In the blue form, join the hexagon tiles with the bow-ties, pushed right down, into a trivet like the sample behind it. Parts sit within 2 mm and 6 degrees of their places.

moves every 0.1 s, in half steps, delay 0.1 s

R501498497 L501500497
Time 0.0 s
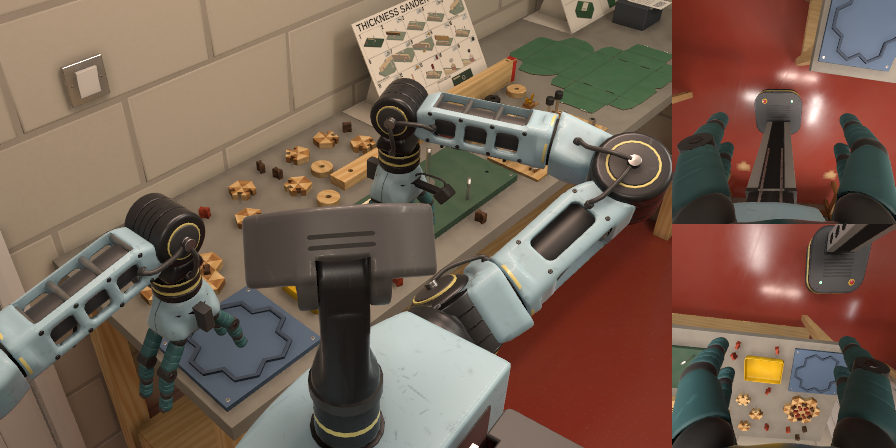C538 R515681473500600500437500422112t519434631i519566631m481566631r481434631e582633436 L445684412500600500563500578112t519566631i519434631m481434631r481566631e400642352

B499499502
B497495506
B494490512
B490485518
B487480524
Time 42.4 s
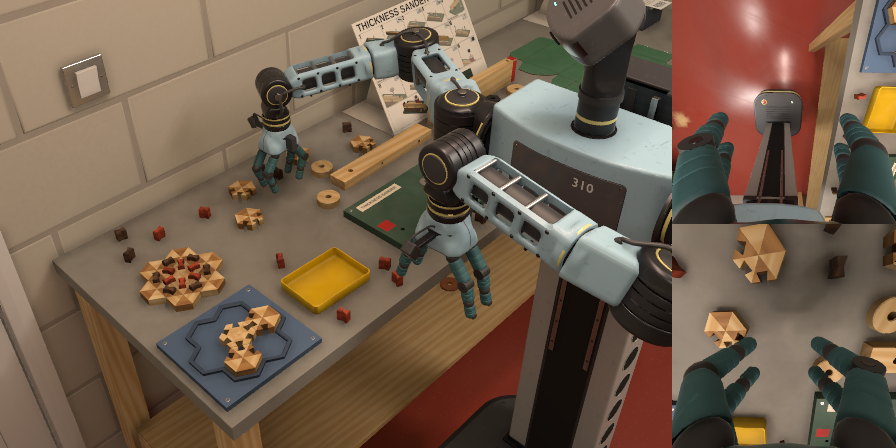C538 R460733591500600500571500571056t519464631i519536631m481536631r481464631e536668605 L531692456501600500430500572112t519566631i519434631m481434631r481566631e586650404

B470499500
B459499500
B449499499
B441499499
B436498500
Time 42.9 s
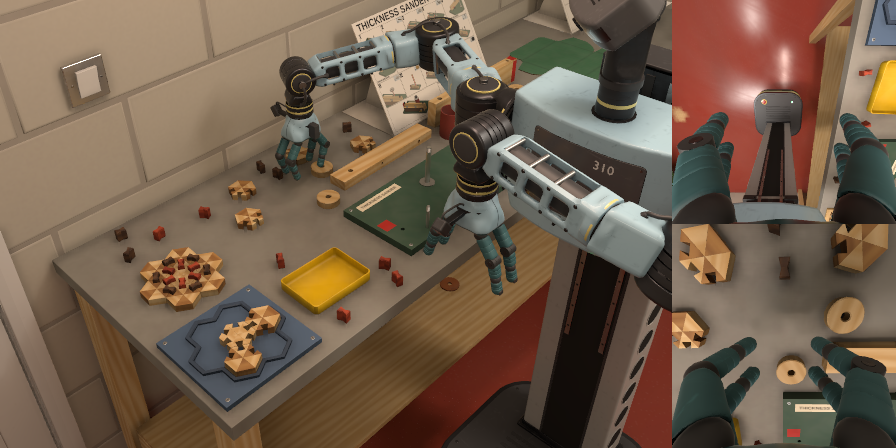C538 R476733607500600500571500571056t519464631i519536631m481536631r481464631e552668621 L547692473501600500431500572112t519566631i519434631m481434631r481566631e601650420

B433498500
B432499499
B433499499
B438499500
B444499500
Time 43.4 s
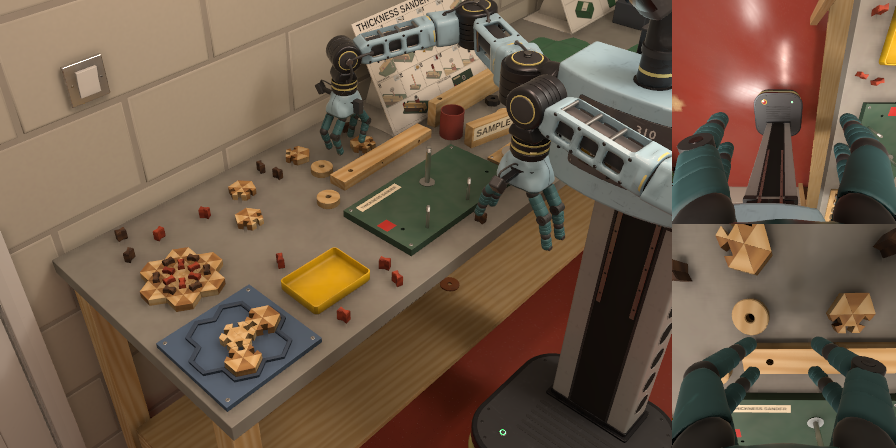C538 R499733630499600500571501570056t519464631i519536631m481536631r481464631e571668641 L570691495500600500431500572112t519566631i519434631m481434631r481566631e621650440

B453499500
B463499500
B475499500
B487500499
hold
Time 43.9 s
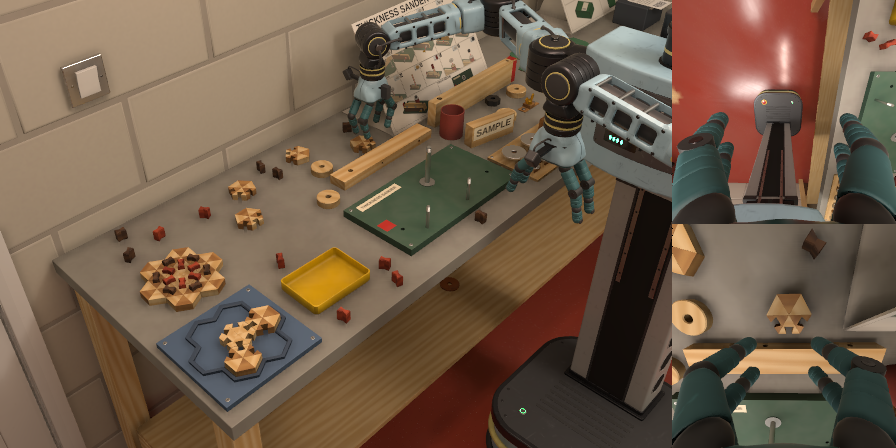C538 R513733644499600500571501570056t519464631i519536631m481536631r481464631e587668657 L584691510500600500431500572112t519566631i519434631m481434631r481566631e637650456

hold
hold
hold
hold
hold
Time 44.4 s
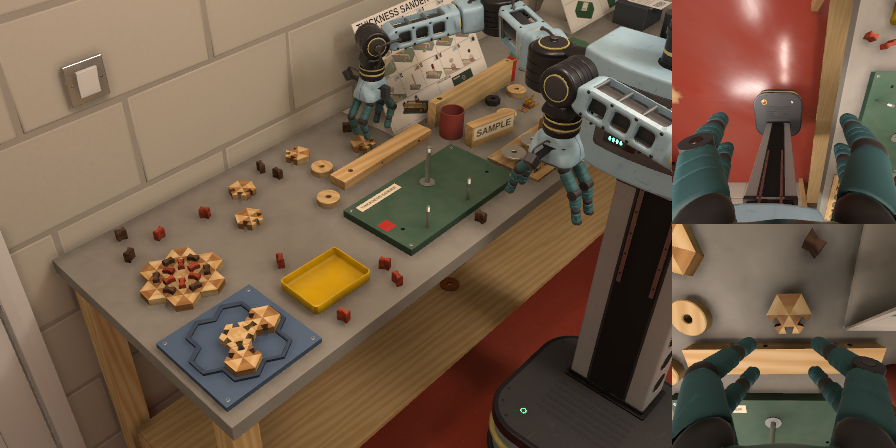C538 R513733644500600500571500570056t519464631i519536631m481536631r481464631e588668658 L583692509501600500431500572112t519566631i519434631m481434631r481566631e638650457

hold
hold
R496500509
R491502521
R484510533
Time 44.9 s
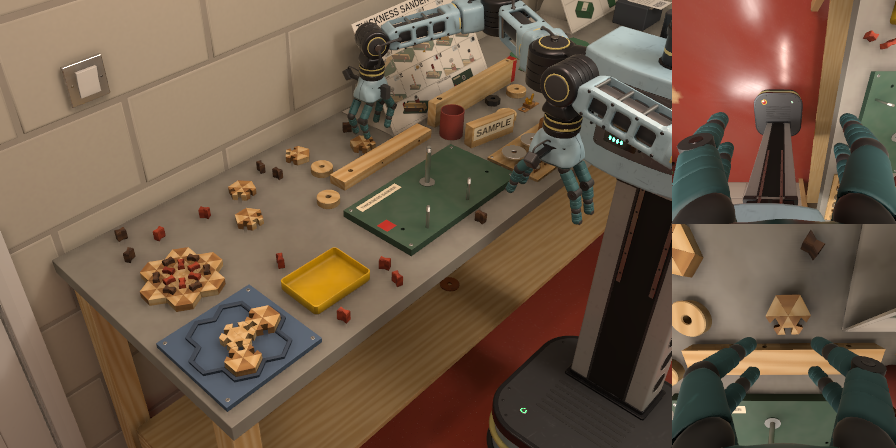C538 R512733645500600500571500570056t519464631i519536631m481536631r481464631e588668658 L583692509501600500431500572112t519566631i519434631m481434631r481566631e638650457

R478518541
R481526537
R485530528502498499500
R494524514
R498518505
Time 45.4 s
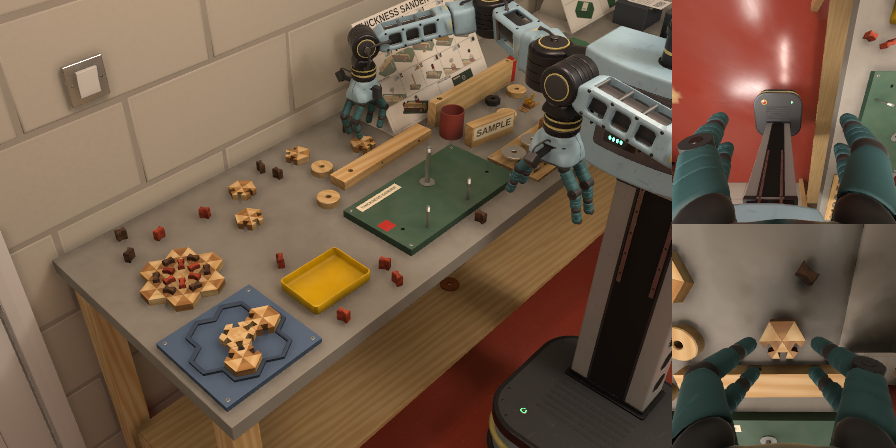C538 R508738652501600500571500571056t519464631i519536631m481536631r481464631e584669657 L583692509501600500431500572112t519566631i519434631m481434631r481566631e638650457

R503508501501500502500
hold
hold
hold
R502508499
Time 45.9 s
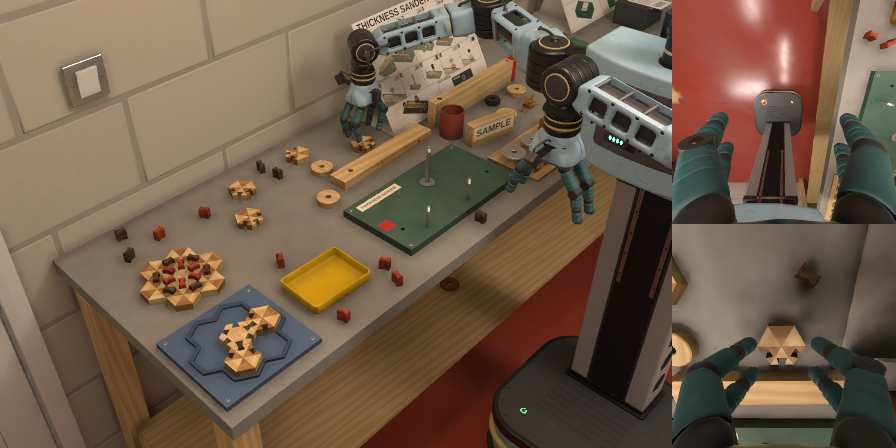C538 R508740652500600500570500571056t519464631i519536631m481536631r481464631e583669657 L583692509501600500431500572112t519566631i519434631m481434631r481566631e638650457

R499518498
R499530498e492514497 Le498502501
R499536498
R502534499
R503528501
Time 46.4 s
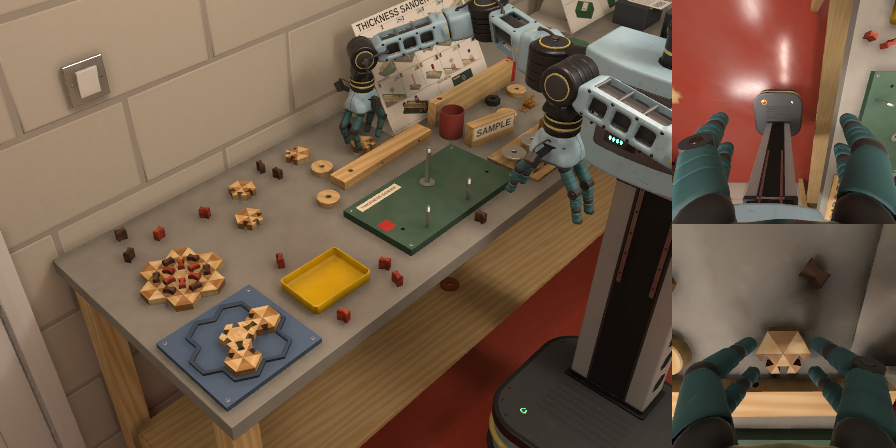C538 R507746652500600500570500571056t519464631i519536631m481536631r481464631e581671656 L583692509501600500431500572112t519566631i519434631m481434631r481566631e637651457

R504516500
hold
hold
hold
Rt500505500i500495500m500495500r500505500
hold
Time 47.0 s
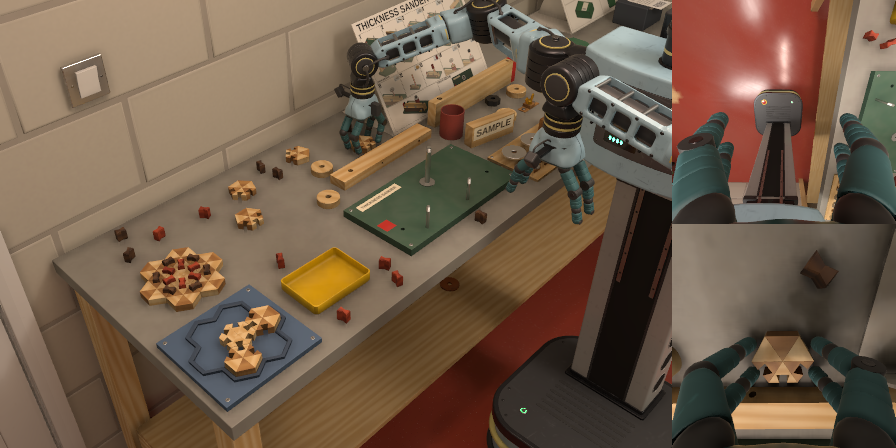C538 R507748652500600500570500571056t519464631i519536631m481536631r481464631e581671656 L583692509501600500431500572112t519566631i519434631m481434631r481566631e637651457

Rt500505500i500495500m500495500r500505500
Rt500505500i500495500m500495500r500505500
Rt500503500
Rt500506499i500491498m500491498r500509498
R502494499t500506499i500490498m500490498r500509498
R502480499
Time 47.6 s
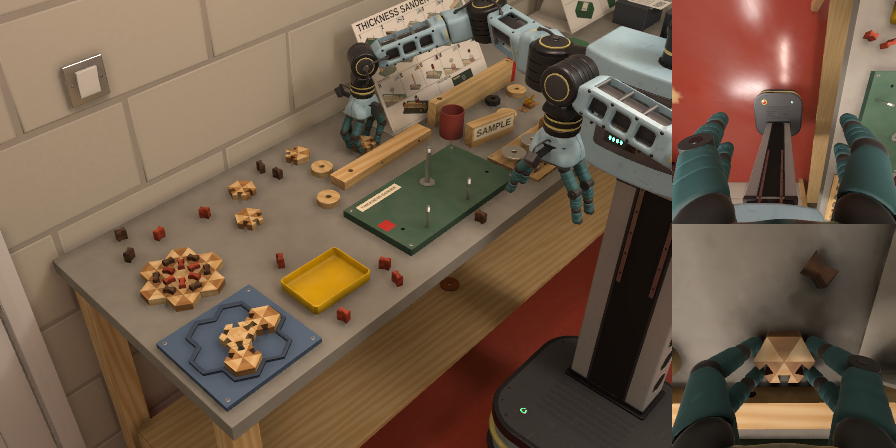C538 R507748652500600500570500571043t519470631i519530631m481530631r481470631e581671656 L583692509501600500431500572112t519566631i519434631m481434631r481566631e637651457

R502460499
R502436490
R499422476498498501500
R494428440498492501500e496496500
R486444408500486500500
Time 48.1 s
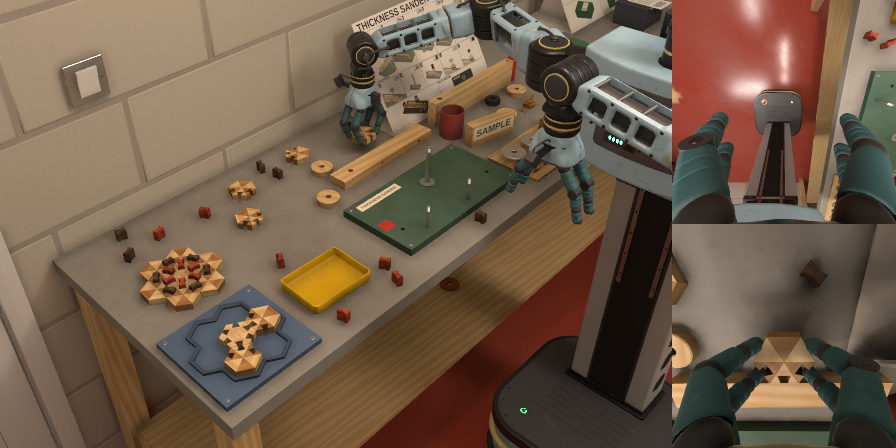C538 R507739650500600500570500571042t519471631i519529631m481529631r481471631e582669657 L583692509501600500431500572112t519566631i519434631m481434631r481566631e637651457

R481464381500482500500
R481480372500482500500
R481488368500482500500
R483492367500482500500
R483494367497482499500e430508469
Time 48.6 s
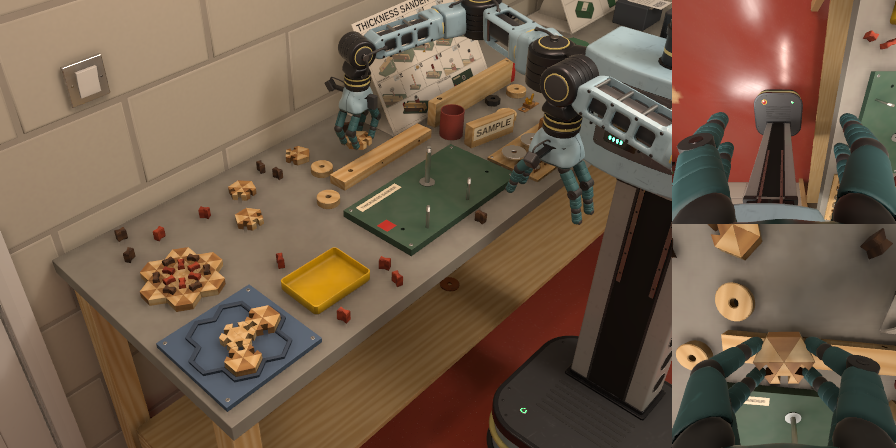C538 R503732627499600501562500579042t519471631i519529631m481529631r481471631e575668654 L583692509501600500431500572112t519566631i519434631m481434631r481566631e637651457

R483494367497482499500
R481494368498482501500
R481494368498482501500
R481494368498482501500
R482494370498482501500
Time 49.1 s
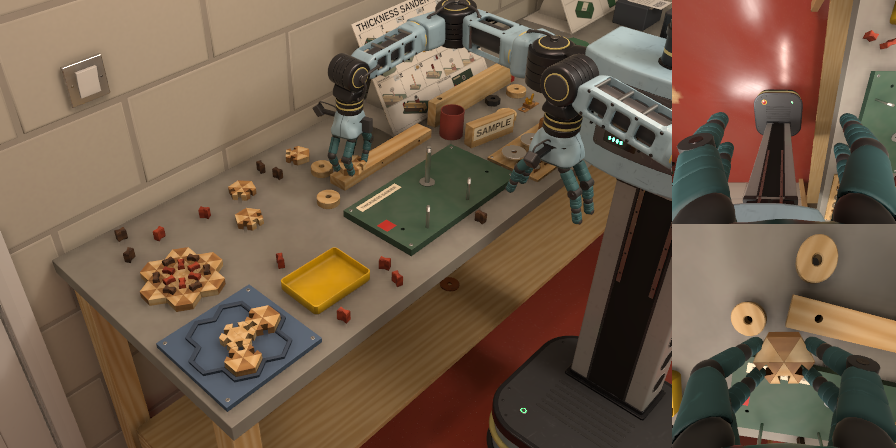C538 R498731598500600500550500586042t519471631i519529631m481529631r481471631e559669645 L583692509501600500431500572112t519566631i519434631m481434631r481566631e637650457

R482494370498482501500
R482494370498482501500
R482496370498482501500
R484498373499482503500
R485504388499484503500e452502412
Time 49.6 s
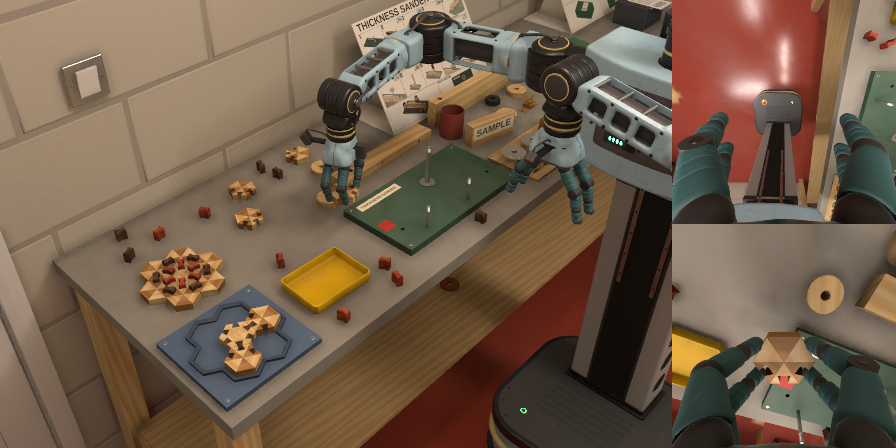C538 R493730570500600500538500592042t519471631i519529631m481529631r481471631e543670628 L583692509501600500431500572112t519566631i519434631m481434631r481566631e637650457

R487508405499486503500e465500424
R490510429499490503500e474498437
R494508449499492503500
R497504472
R501500488
